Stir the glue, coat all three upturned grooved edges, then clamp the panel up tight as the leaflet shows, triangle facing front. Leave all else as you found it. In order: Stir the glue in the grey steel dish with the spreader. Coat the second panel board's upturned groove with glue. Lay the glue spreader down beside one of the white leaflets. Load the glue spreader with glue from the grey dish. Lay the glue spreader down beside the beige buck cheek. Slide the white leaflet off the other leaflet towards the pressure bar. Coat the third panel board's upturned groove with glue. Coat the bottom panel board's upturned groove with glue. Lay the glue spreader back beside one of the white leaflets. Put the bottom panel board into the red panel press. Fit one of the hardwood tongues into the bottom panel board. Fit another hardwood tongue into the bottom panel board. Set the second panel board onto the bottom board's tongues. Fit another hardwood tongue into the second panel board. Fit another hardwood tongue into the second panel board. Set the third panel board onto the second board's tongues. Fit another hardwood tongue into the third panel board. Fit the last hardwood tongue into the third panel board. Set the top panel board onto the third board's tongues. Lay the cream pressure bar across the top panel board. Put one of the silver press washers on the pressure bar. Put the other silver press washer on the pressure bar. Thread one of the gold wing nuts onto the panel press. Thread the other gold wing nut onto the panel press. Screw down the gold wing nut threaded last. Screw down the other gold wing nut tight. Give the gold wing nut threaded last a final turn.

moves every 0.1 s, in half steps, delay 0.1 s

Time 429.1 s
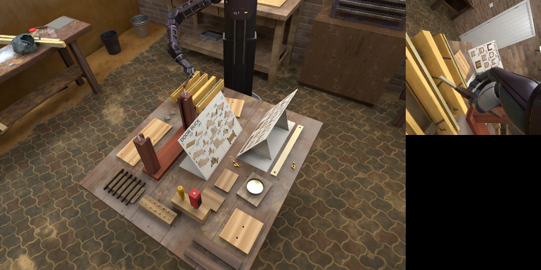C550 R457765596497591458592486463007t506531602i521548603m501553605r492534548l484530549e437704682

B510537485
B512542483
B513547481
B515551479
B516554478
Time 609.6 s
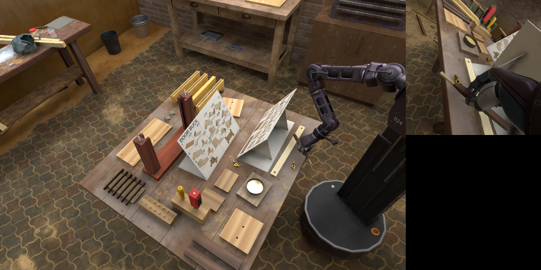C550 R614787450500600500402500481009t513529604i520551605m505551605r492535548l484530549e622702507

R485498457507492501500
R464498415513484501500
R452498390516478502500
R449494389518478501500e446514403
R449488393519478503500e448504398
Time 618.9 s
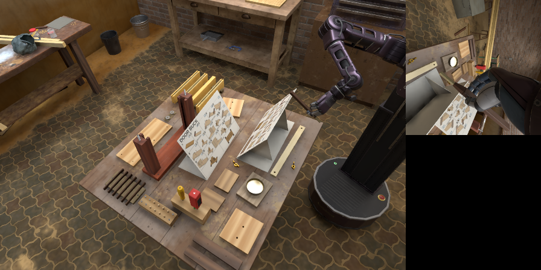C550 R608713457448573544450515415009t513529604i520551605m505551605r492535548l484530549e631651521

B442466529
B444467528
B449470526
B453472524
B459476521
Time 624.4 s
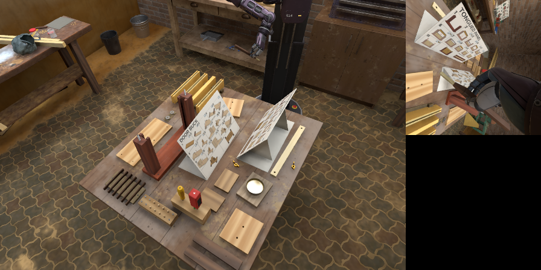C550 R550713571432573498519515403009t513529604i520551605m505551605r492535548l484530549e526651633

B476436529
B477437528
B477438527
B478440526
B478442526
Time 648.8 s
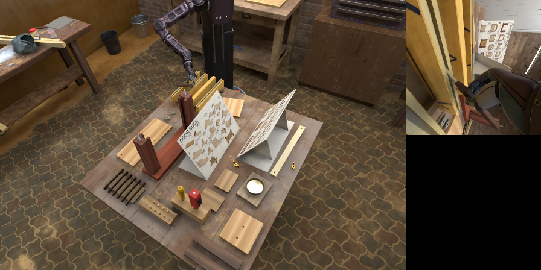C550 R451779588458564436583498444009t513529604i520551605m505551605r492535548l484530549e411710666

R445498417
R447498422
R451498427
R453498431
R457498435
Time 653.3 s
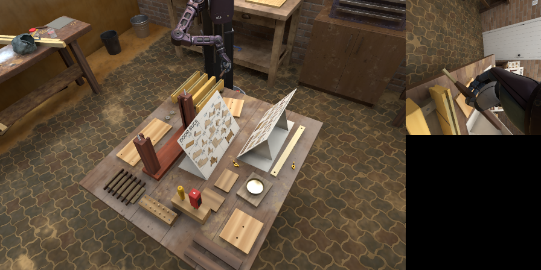C550 R517773616469582452594519472009t513529604i520551605m505551605r492535548l484530549e441717640

R561516491511492500500
R525506497
hold
hold
hold
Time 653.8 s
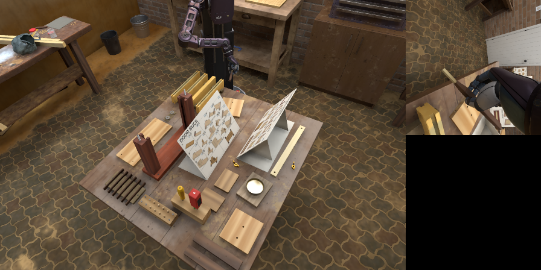C550 R527776615471585457595521478009t513529604i520551605m505551605r492535548l484530549e453719635

hold
hold
B503505495
B508514485
B515524474
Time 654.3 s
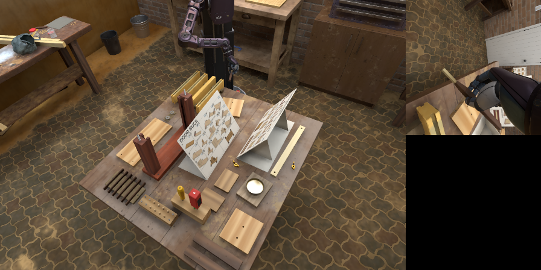C550 R527776614471585457595521477009t513529604i520551605m505551605r492535548l484530549e453719635

B521533464
B526541456
B530547448
B534551444
B536555440
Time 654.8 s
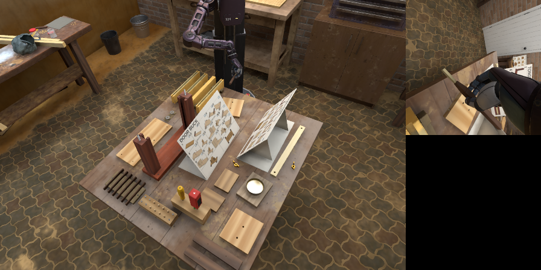C550 R532776602464585462590521461009t513529604i520551605m505551605r492535548l484530549e463719636

B537556438
B537556438
B535552442
B532549446
B528544452
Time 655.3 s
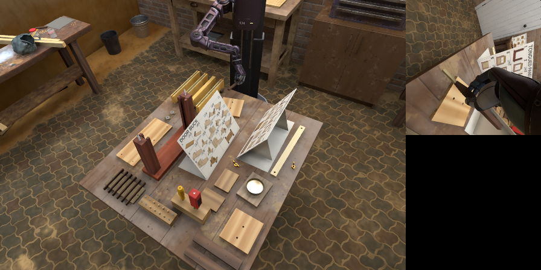C550 R535776587457585471580521444009t513529604i520551605m505551605r492535548l484530549e472719635

B523537460
B518528470
B512519480
B505508490
hold
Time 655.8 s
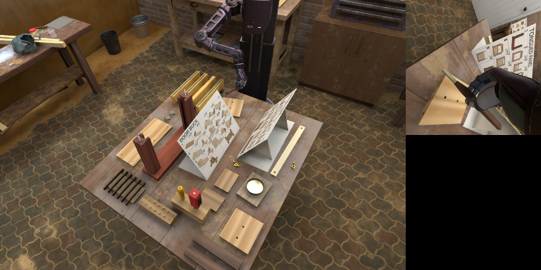C550 R535776577454585476573521435009t513529604i520551605m505551605r492535548l484530549e479719632

hold
hold
hold
hold
hold
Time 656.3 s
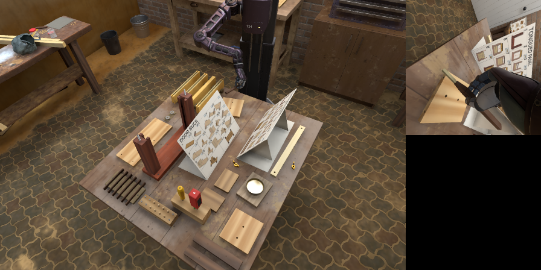C550 R534776578454585476573521435009t513529604i520551605m505551605r492535548l484530549e479719632

hold
R532514477506500487500
R563530449513502473500
R581540433517502467500
R581540433516502465500
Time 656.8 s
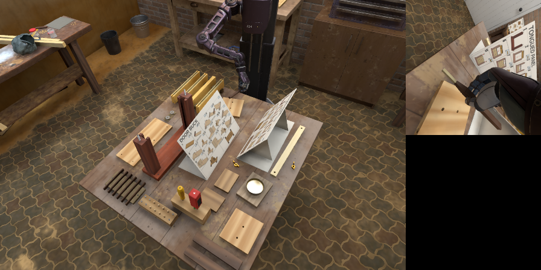C550 R542780572463591482574517435009t513529604i520551605m505551605r492535548l484530549e483721629

R580540436516502465500
R578540436516502464500
R580542436514502464500
R574544438513502467500
R555548454510502477500
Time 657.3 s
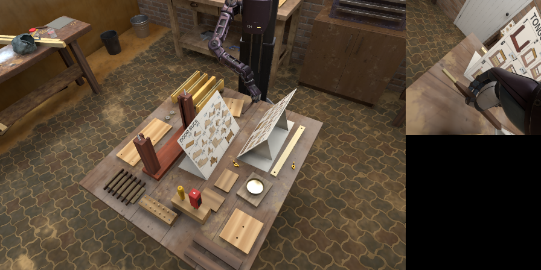C550 R564792555494600498576503436009t513529604i520551605m505551605r492535548l484530549e507729618

R531552475506502487500
R512550493
R504540499
R501532502
R501528502
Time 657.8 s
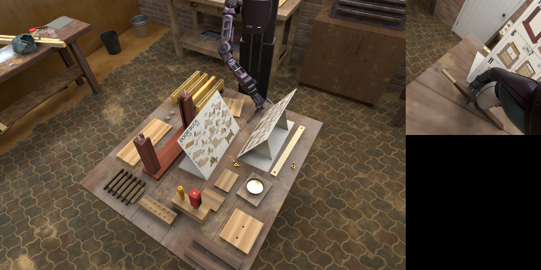C550 R568803552500600501576501435009t513529604i520551605m505551605r492535548l484530549e518735618

R500522500
R503516501
hold
R501504502
R500500500
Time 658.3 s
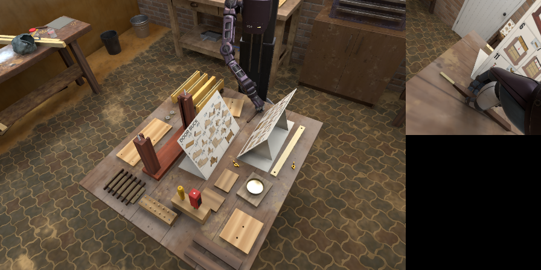C550 R568807552500600500576500435009t513529604i520551605m505551605r492535548l484530549e521736619

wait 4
R501498502
hold
R501498502
hold
hold
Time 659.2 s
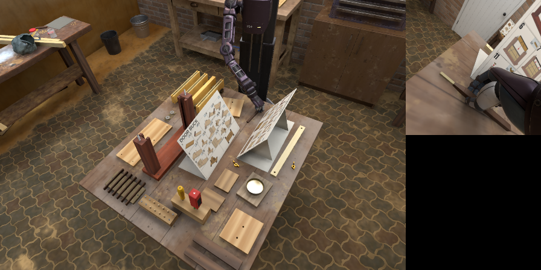C550 R568807552500600500576500435009t513529604i520551605m505551605r492535548l484530549e521736619

hold
Rt501508498i499496499m500496499l500500501
Rt499500500i500499500m500499500l500501500
Rt500498500i500502500m500502500l501500500
Rt500496500i500504500m500504500l501500500
Rt500497500i500505500m500505500
Rt500497500m500503500
Rt500497500r500500503l499501500
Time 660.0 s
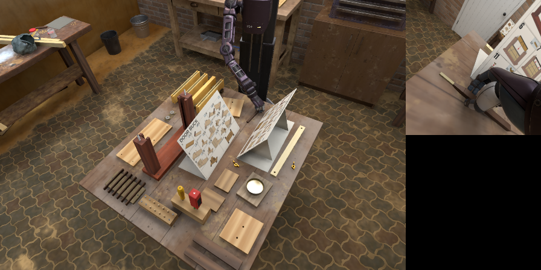C550 R568807552500600500576500435019t512524604i520556606m505556605r492535548l484530549e521736619

Rm500501500r500499503
Rr500498504
Rr500499505l500501500
hold
Rl500501500
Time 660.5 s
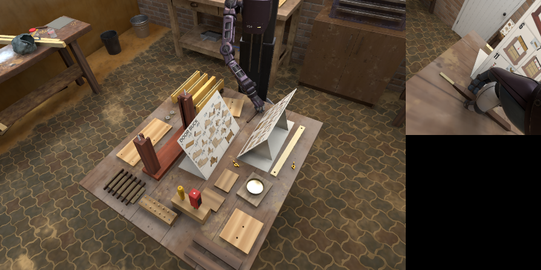C550 R568807552500600500576500435022t512522604i520556606m505557605r492533553l483531549e521736619

Rl500501500
R503494501r500500501
R503476501
R495458504l500501501e461476494
R470450516e430472502
R443454529e407474516
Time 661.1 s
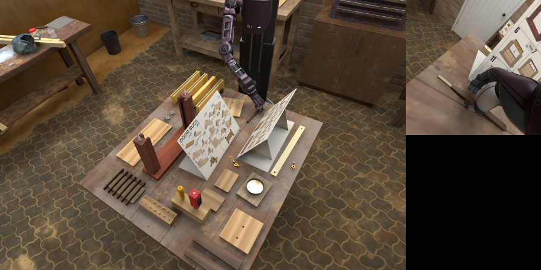C550 R568803552500600500576500435022t512522604i520556606m505557605r492533555l482532549e517734618

R419462539499498498500e396480531
R406466546
R402466550500496500500
R402466550
R404468550
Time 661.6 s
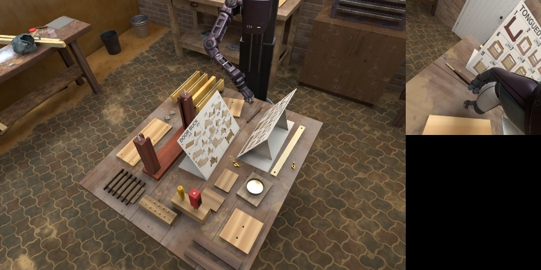C550 R548793561500600499577499436022t512522604i520556606m505557605r492533555l482533550e493728626

R404468550500498500500
R404468551500496500500
R404468551e434466565
R404468551502498499500
R404470551502498499500
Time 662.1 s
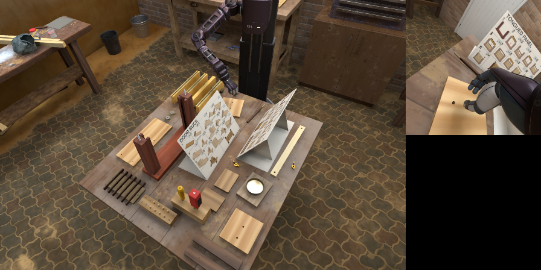C550 R521784574500600499578499438022t512522604i520556606m505557605r492533555l482533550e470720645

R402472552
R402476552502496499500
R404478551
R402482552
R402488552501498502500
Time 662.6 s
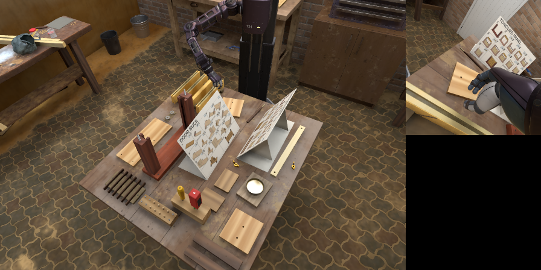C550 R499778586501600499579499439022t512522604i520556606m505557605r492533555l482533550e462716659

R400494551501496502500e483478550
R401504548501494502500
R400512547500494500500
R399524545502494499500
R408528539500494500500
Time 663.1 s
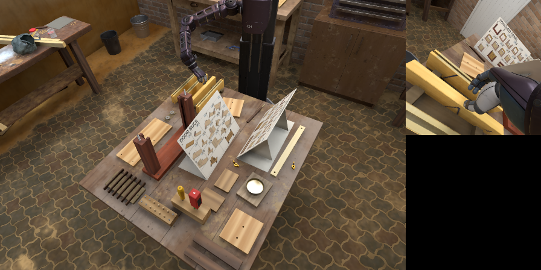C550 R473778598500600499581499442022t512522604i520556606m505557605r492533555l482533550e458712671

R441520526
R478508511501498502500
hold
hold
hold
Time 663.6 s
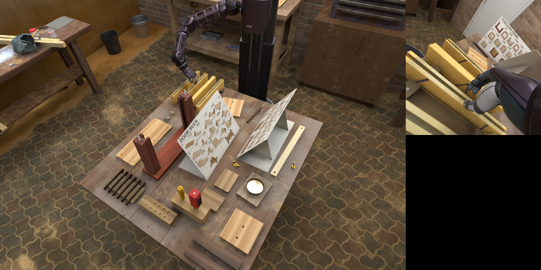C550 R460782603501600500583499444022t512522604i520556606m505557605r492533555l482533550e459714672

Rt500488500i500512500m500512500
hold
Rm500509500
hold
hold
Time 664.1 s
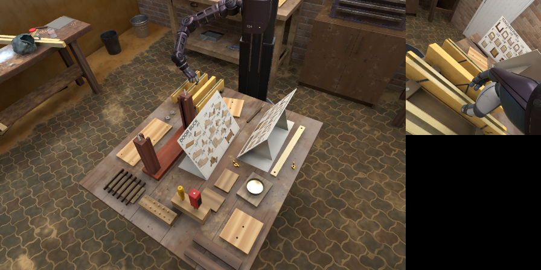C550 R460782603500600500583500444045t512511604i520568606m505568605r492533555l482533550e459714672

hold
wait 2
R503508501
R502524499
R502536499
R502540499
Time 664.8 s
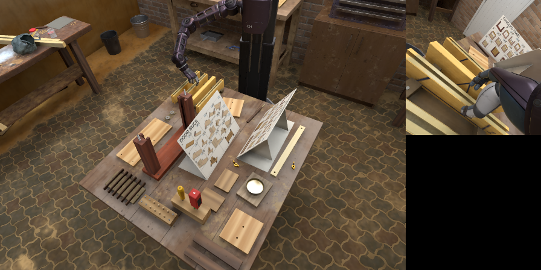C550 R460785603500600500583500444045t512510604i520568606m505568605r492533555l482533550e459715671

R503540501
R503542501
R503532501
hold
R502502499
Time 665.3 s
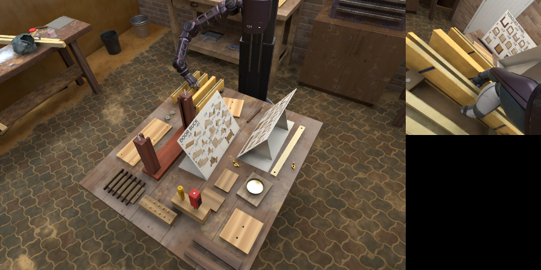C550 R460795603501600500583499444045t512510604i520568606m505568605r492533555l482533550e462721668

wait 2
Rt500507500i500494500m500494500
Rt500513500i500488500m500488500
Rt500513500i500488500m500488500
Rt500511500i500491500m500489500
Rt500503500i500493500m500495500
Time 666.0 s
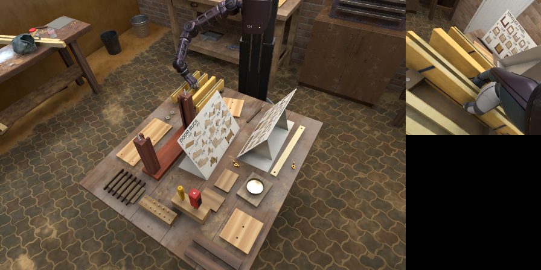C550 R460795603500600500583500444023t512522605i520557606m505557606r492533555l482533550e462721668

Rt501505499i499496499m500497499
Rt502517494i498492497m500493496r500500498l500500498
Rt503528489i498487495m499488494
Rt503528488i498486495m499487494r500500497l501500498
R503498501t503528488i498483494m499484493l501500498
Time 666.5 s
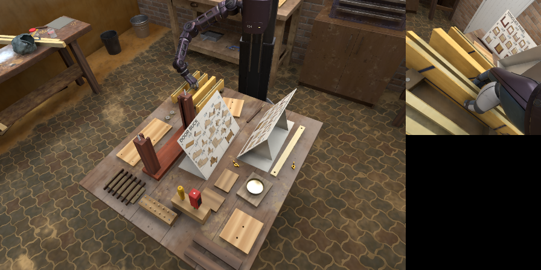C550 R460795603500600500583500444020t513523604i520556606m505556605r492534554l482533549e462721668

Rr500500498
Rr500500498l500500498
Rr500500498l500500498
hold
Rr500500498l502498502
hold
hold
Rl501499502
Rl501499502
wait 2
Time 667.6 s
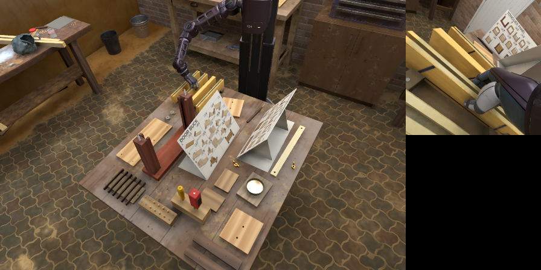C550 R460795603500600500583500444019t512524604i520555605m505555605r492533549l484530549e462721668

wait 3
R503474501e491480506
R503452501
R502436499501502502500
R506432500501504502500
R516418496503514503500
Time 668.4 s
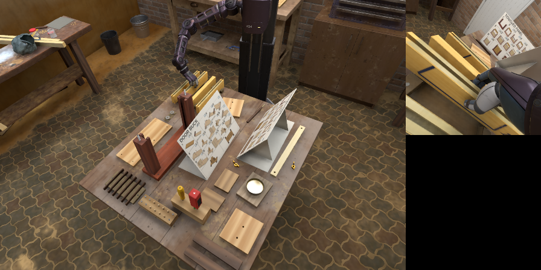C550 R460786603500600500583501444019t512523604i520555605m505555605r492533549l484530549e459714671

R524408490505524502500
R533400485508534503500
R540402482510538504500
R547406477510540504500
R550410474509540505500
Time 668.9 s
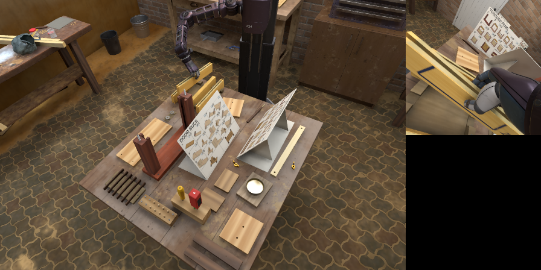C550 R466766601497600506569506428019t512523604i520555605m505555605r492533549l484530549e456705677

R552414473508540503500
R555418471508540503500e498472479
R556422469509540505500
R556424469509540505500
R558424468509542505500
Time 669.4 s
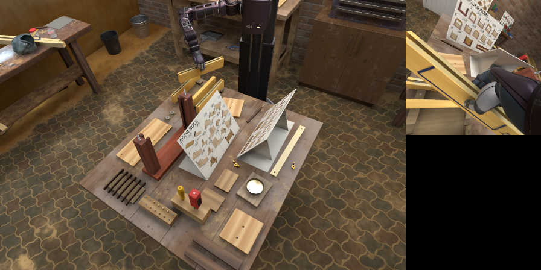C550 R478745594496599514540515410019t512523604i520555605m505555605r492533549l484530549e456699673

R557424471509542505500e508464441
R557424475509540505500e514448443
R550428480508538503500e516440448
R534452488505524502500e511460468
R514478497503510501500e506484487
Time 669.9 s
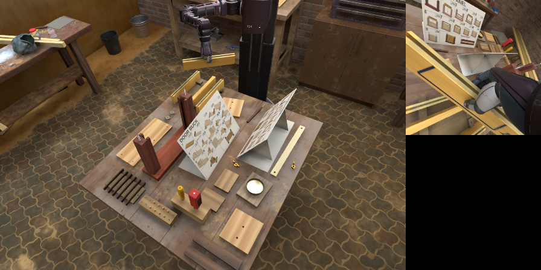C550 R493726587498597523504523403019t512523604i520555605m505555605r492533549l484530549e459687657

Re500496500
hold
hold
R504498500 B499499501
B498495503
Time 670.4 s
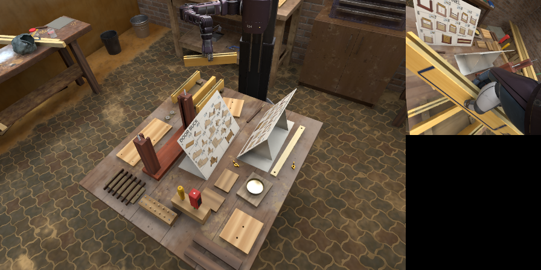C550 R493725587499597524502524403019t512523604i520555605m505555605r492533549l484530549e459686657

B495489506
B493483509
B490477513
B488471516
B486466519
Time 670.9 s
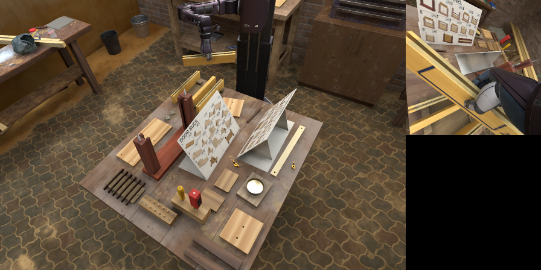C550 R490725590498597524506524403019t512523604i520555605m505555605r492533549l484530549e452686660

B484462522
B482457524
B480453526
B479448529
B477445531
